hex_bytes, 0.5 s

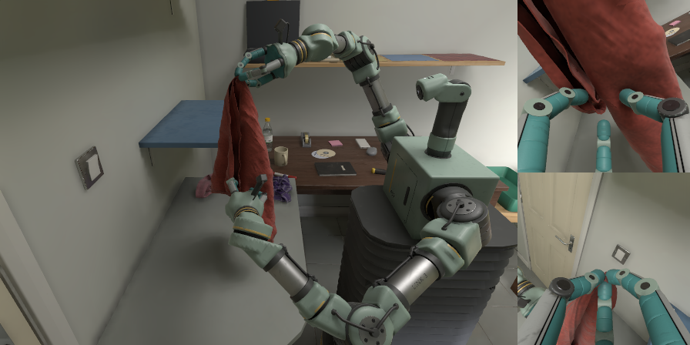R -42 144 759, -84 26 -48, -45 17 88, 2, tips 0 -7 147, 8 7 148, -7 6 148. L -56 447 703, -14 17 97, 99 0 14, 44, tips 0 30 147, 26 -15 146, -26 -15 147. Base. Camera 1543, -1 48 88, 100 2 0

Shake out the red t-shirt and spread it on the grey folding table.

800800800800800800C348008008008008008008008008007FA7FE836800800800B18800800800800800800800800800800800800
